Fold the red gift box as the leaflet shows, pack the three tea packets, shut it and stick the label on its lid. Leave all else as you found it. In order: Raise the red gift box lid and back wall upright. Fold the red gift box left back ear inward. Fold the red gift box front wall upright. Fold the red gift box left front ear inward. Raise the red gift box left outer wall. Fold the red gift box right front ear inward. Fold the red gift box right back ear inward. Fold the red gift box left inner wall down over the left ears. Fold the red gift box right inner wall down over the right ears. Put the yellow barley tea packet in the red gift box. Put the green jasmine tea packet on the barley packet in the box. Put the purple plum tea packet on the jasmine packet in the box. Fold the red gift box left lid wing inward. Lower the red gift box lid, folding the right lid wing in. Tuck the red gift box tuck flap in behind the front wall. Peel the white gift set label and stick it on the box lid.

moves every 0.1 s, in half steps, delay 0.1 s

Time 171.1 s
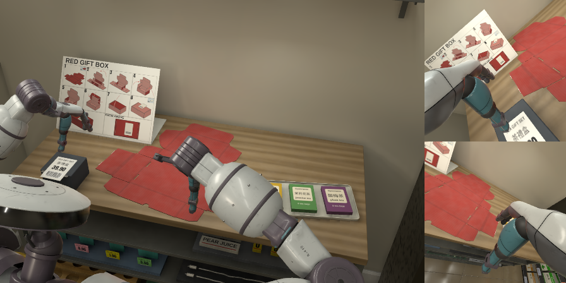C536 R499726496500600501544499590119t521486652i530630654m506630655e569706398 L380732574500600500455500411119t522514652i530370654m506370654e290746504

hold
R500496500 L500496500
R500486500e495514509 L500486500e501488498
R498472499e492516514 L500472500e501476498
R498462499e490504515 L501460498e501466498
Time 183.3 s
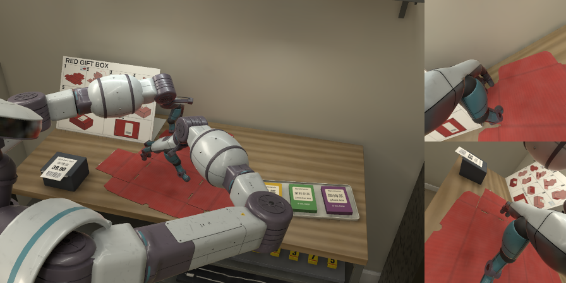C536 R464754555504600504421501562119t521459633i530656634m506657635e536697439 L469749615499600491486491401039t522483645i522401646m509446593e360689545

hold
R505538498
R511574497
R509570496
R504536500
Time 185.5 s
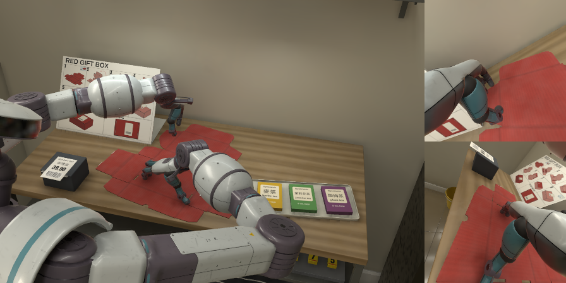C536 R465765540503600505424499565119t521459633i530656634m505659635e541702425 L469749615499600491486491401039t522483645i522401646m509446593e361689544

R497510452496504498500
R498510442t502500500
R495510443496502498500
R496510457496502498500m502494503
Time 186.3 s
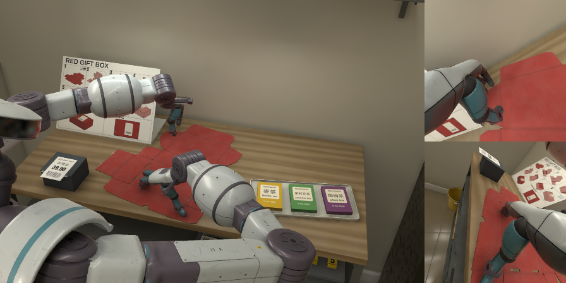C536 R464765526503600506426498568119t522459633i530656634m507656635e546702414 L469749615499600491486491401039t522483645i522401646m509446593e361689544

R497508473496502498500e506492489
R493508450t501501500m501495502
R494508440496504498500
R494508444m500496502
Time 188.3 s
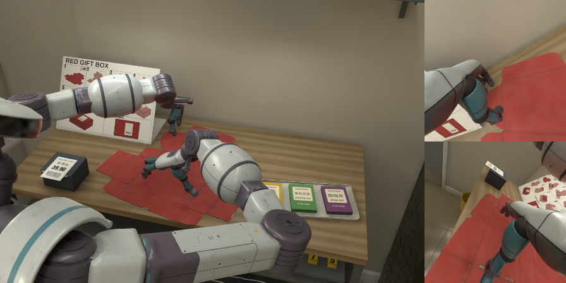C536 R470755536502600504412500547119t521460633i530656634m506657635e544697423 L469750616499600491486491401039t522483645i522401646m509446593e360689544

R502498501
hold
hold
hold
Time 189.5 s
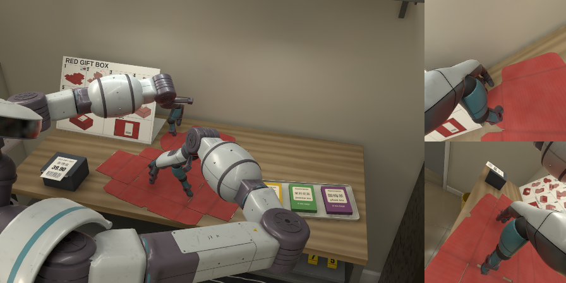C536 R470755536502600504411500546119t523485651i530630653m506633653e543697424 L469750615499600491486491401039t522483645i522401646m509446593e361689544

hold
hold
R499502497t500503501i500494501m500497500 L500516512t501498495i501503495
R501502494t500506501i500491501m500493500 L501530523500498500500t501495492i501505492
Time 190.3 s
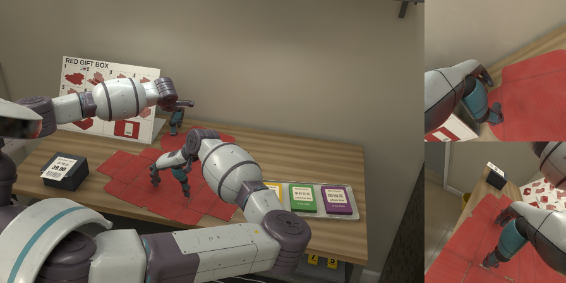C536 R470755534502600504411500546098t521498653i530615654m506619654e544697423 L469757622499600490486490401030t523477635i524408636m509446593e365692543

R499500493t500505500i500496500m500495500 L500528521t501492500i501508498m500500497
R501500494t500504500i500497500m500499500 L500524516503498499500t500500499i500501500m500499500
R499500493t501515501i500492501m500495500 L501522507t501497497i501503498m500499500
R499500493t500501500i500499500m500497500 L502522501t500503499i499496500m500500501
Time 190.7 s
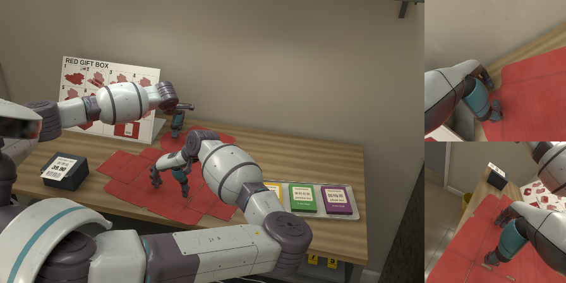C536 R470755533502600504411500546087t521505653i530611655m506613654e544697422 L469763626499600491487491401024t524473634i525412635m509445592e369695542

R501500494t500498500 L500518500
R501500494 L499512497t500502500
R501500494i500502500 L498512487i499497502e491498504
R501500494 L496512477i499497502
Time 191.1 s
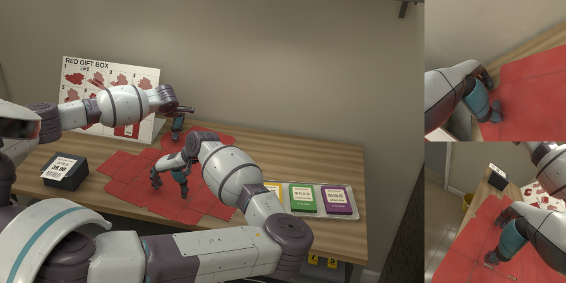C536 R470755531502600505411500546084t521506654i530610655m506611654e545697421 L469765626499600492487492401025t524474633i525411633m509446592e370696541

R501500494 L496512470
R500500496 L497512469i500499502
R500500496 L499514470
R501500494 L501514469i500500502
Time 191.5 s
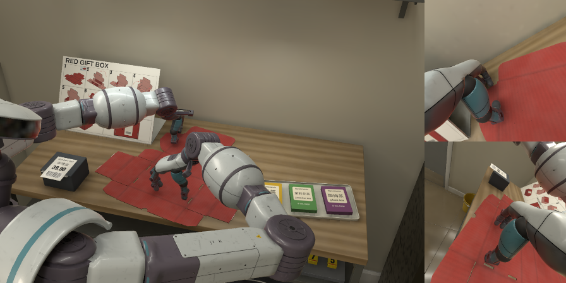C536 R470755530502600505411500546085t521506654i530611655m506611654e545697419 L469765620500600493487493401027t524474633i525408634m509446592e365696542

R501502494 L501514469i500501503
R502502496 L502514471
L502514480i500502502
Li500503502
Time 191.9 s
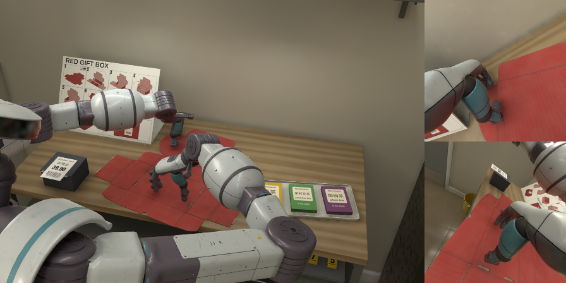C536 R470755528502600505411500546085t521506654i530611655m506611654e546697418 L469765615500600493487493401028t524474633i524407635m509446592e362697543

hold
Li500503502
R500502500
R504520497
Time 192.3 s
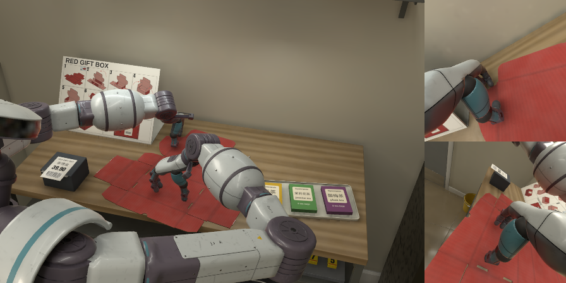C536 R470755529502600504411500546085t521506654i530611655m506611654e546697418 L469765615500600493487493401027t524474633i524409635m509446592e362697543

R508540498500498500500 Li500502501
R508544498e497512496 Li500502501
R504536500
R503534499
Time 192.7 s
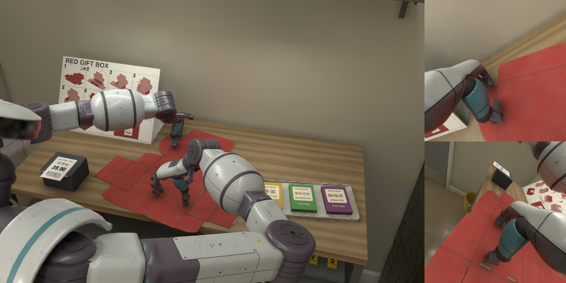C536 R471760528502600505411500545085t522506653i530611655m506611654e545699417 L469765615500600493487493401027t524474633i524409636m509446592e362697542

hold
L500518500i500504500
Ri501500500
Li500504500
R504534500 L493516496
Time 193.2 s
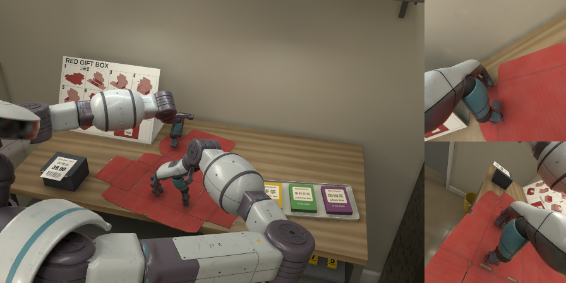C536 R471760528502600505411500545085t521505653i529611654m506611654e545699417 L469765614500600493487493401027t524474633i524408635m509446592e362697542

R504536500 L488516493
Ri500499501 L489516494i501505500
Rm499501501 L495512497i501506500
L498496499i500507500
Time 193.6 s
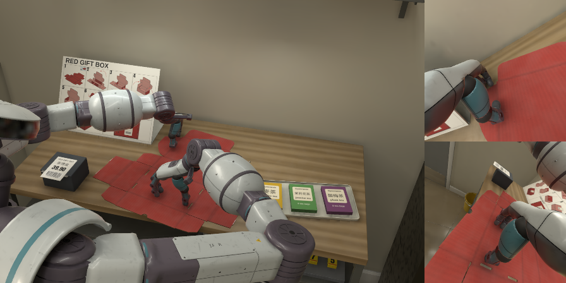C536 R471760528502600505411500545085t521505653i531611654m506610654e545699418 L468765614500600493487493401028t524474633i525407636m509446592e360697543

L498474499
L497454496i500509498e491472509
Rt500501500 L496448491e485468510
Rm500501500 L493452484i501509497
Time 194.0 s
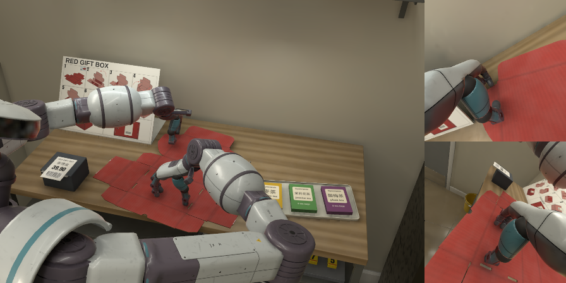C536 R471760528501600505411499545085t522505653i531610655m506610655e545699417 L467759613500600492487492401028t524474633i524407637m509446592e359694544

L491456479
Ri498500500 L489458474i501510496
Rm499500500 L489462471i502512496
Rt500502500 L487466465i502513495
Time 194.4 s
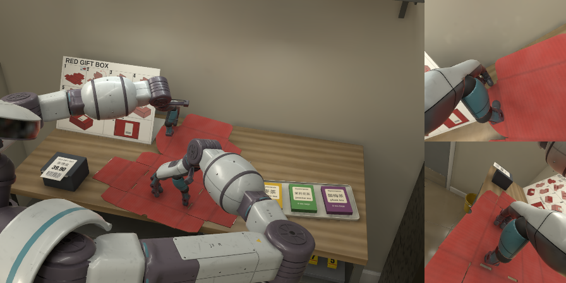C536 R471760528501600505410499544085t521505653i531610655m506611655e545699417 L465747610500600493487493401029t524474633i524405637m509446592e354690545

Ri497501500 L487472461i502514495
L493486471i502513496
L502498488e496488503
L516502520489500503500i501509499
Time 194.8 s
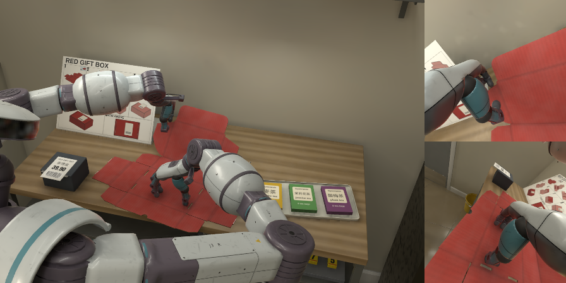C536 R471760528501600505410499544086t521504653i530610655m505611654e545699417 L461739604500600493488493401026t524474633i525411633m509446592e348687546

Rt501503501m501501500 L528500552484498505500
Ri497501500 L530514569479500505500i499498501
Rt502503501m501500500 L526538569477504504500i499492502
L519562556475508504500i499492502
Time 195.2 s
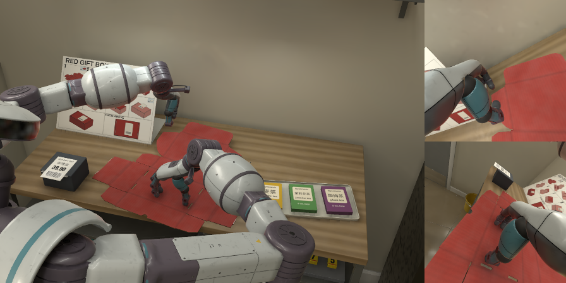C536 R471760528502600505410499544085t521506653i530611654m506612654e545699417 L466739611498598483488482402022t524474633i526418633m509446592e360685545

L513572543475510504500
L508578527477514504500
Rm500499500 L502578513482518504500i500499501
L499562502491516504500
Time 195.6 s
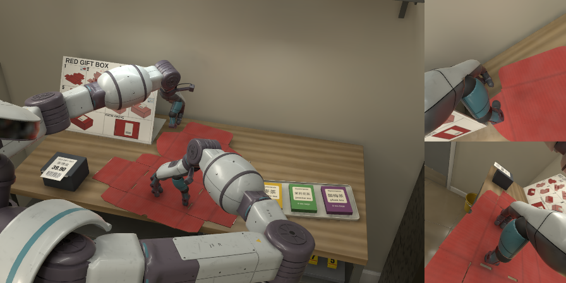C536 R471760528502600505410500544086t521505653i529611654m506611654e545699418 L468752619493593464481463409026t524474633i525410634m509446592e379688541

Ri499499501 L498540499497512501500
L494522485503512499500e459510512
L487510470503514499500
Rt501502500 L485506469501512498500
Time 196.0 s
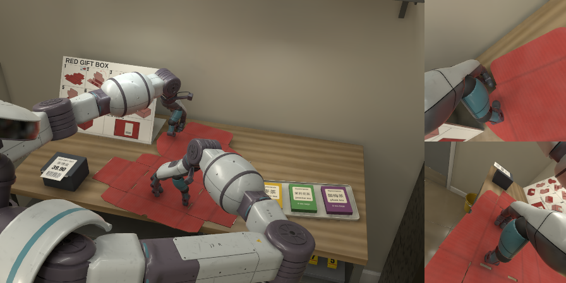C536 R471760528502600505410499544085t522506653i529611655m506611654e545699418 L467761617488592462472460413026t524474633i525410635m509446592e381691539

L490506476500508500500
Ri499499500 L493494476500512500500
L493478471501520498500
L488466477505526496500
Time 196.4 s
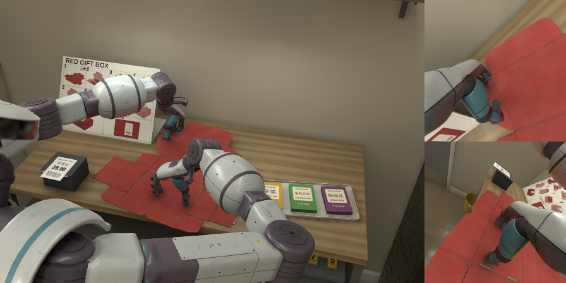C536 R471760528501600505410499544085t521505653i529611655m506611654e545699417 L464760610485592465464462415027t524474633i525409636m509446592e369693542

L487462482508530493500i500502499
Ri499499500 L487462482508530493500i500504498m500501500
L487462482508528493500i501506498
Rt500503501 L488462480509530491500i501508498e441486508
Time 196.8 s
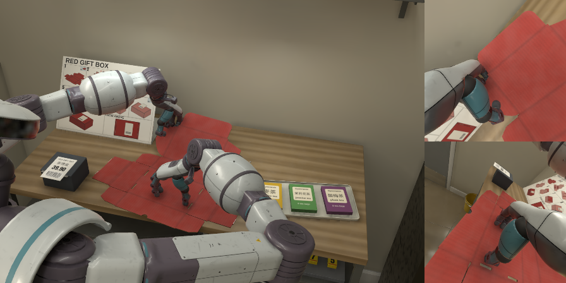C536 R471760528501600505410499544086t522504653i530611655m506611654e545699417 L460750607483595475446470421029t524474633i524404636m509446592e355692545

L488464477508532493500i501509497
L488468477506536494500i502510497
Rt500504501i500499500 L489472478503540495500i502510496m499499501
L490478481503542495500i502510497
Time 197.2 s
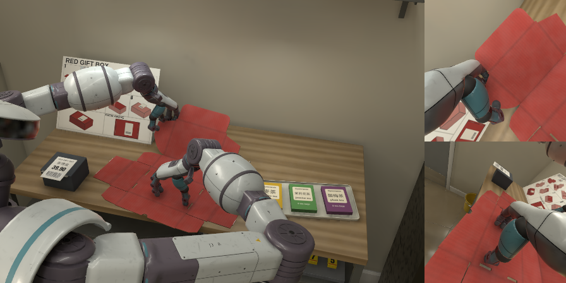C536 R471760528502600505411499545086t522504653i529610654m506611654e545699417 L456741603486598487429481432028t524474633i524406636m509446592e342689546

Rt499504500 L491482484502542496500
Rt498505500 L492484486501542498500i501508498
Ri502500501 L493484487501542498500m501500500
Rm500501501 L493484487502542496500i501504498
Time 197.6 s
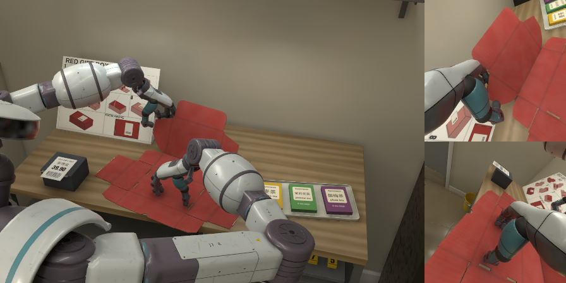C536 R471760528502600505411500546086t523504653i528610654m506610654e545699417 L453736600489599494412487454025t524474633i525412634m508445593e334690545

Rt497505500i503500501 L492484486502540496500i500503499
L493484484501540498500i500501499
Rt496505500 L494486483499540497500i499500500e496496500
Rt496506500i504500500 L494486483499540497500i500499500e497494501
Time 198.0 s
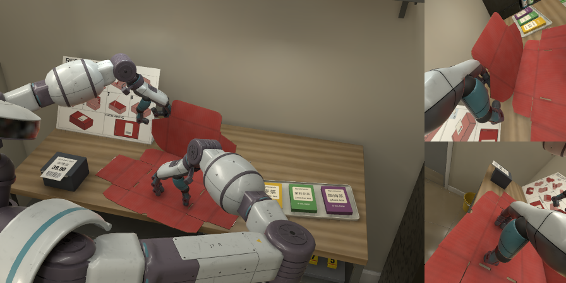C536 R471760528502600505411499546086t523504653i528611655m506611655e546699417 L450731598492600499402492480024t524474633i525414634m509445593e330691545

L494486483499540497500i500498500e500498500
Rt495506500m500501500 L493488484499538497500e506502501
Ri503499501 L492492486497538496500i499497500e506502501
L492492486496538498500i499497501
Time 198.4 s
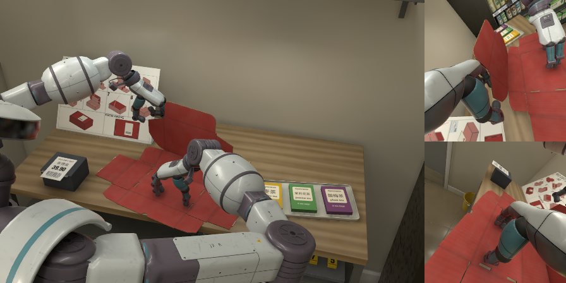C536 R471760528502600505412499547086t523505653i530611654m506611654e546699417 L448728593497600501400496508025t524474633i525412634m509445593e329691544

Rt495506500 L493494487496538498500
L495494488496538498500
Rt494506500 L495496488496534498500
Ri503498500 L498500495498520499500i500499500
